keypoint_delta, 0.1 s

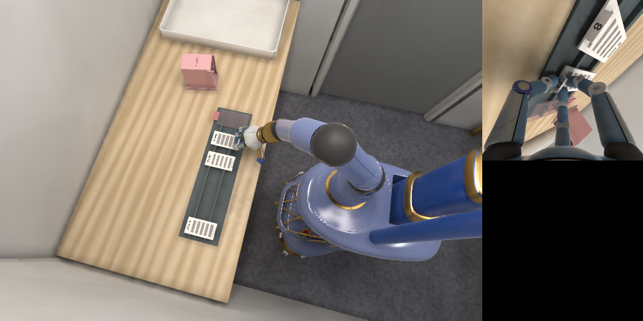R -27 1069 424, -59 79 15, -77 -61 19, 12, tips 0 -17 147, 11 7 147, -11 7 147. Base. Camera 1106, -1 95 31, 100 1 0

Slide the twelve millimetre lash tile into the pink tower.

R500500500490492502510507498t500500500i495497500m505497499 B500500500
